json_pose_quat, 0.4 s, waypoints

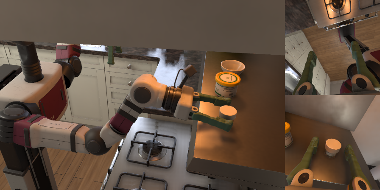R 724 -199 1440, 98 3 -18, 3 -100 0, 76. L 272 287 1304, 0 0 -100, 0 -100 0, 100. Camera 654 -785 1880, -19 80 -57, 97 23 0
{"right": {"position": [0.724, -0.199, 1.440], "rotation": [0.010, -0.768, -0.011, -0.640], "gripper": 0.076}, "left": {"position": [0.272, 0.287, 1.304], "rotation": [0.001, -1.000, 0.001, 0.000], "gripper": 0.100}}

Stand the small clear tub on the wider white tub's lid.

{"right": {"position": [0.732, -0.200, 1.438], "rotation": [0.010, -0.767, -0.011, -0.641], "gripper": 0.062}, "left": {"position": [0.271, 0.287, 1.304]}}
